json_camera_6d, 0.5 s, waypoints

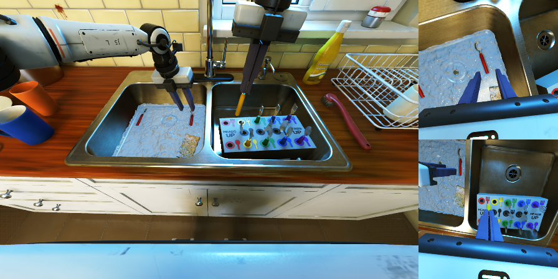R 102 -146 389, -9 63 77, 100 8 5, 2. L -94 -135 583, 18 48 86, 97 8 -25, 40. Base. Head 0 52. Camera 489, 0 -62 -79
{"right": {"position": [0.102, -0.146, 0.389], "rotation": [0.034, -0.774, 0.633, 0.996, 0.081, 0.046], "gripper": 0.002}, "left": {"position": [-0.094, -0.135, 0.583], "rotation": [0.184, -0.875, 0.448, 0.966, 0.076, -0.247], "gripper": 0.040}, "base": [0.000, 0.000, 0.000], "head": [0.001, 0.908]}

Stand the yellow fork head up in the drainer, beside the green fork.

{"right": {"position": [0.115, -0.131, 0.412], "rotation": [0.030, -0.789, 0.614, 1.000, 0.027, -0.014], "gripper": 0.000}, "left": {"position": [-0.092, -0.120, 0.639], "rotation": [0.016, -0.840, 0.543, 0.996, -0.035, -0.084], "gripper": 0.040}, "base": [0.000, 0.000, 0.000], "head": [0.001, 0.908]}
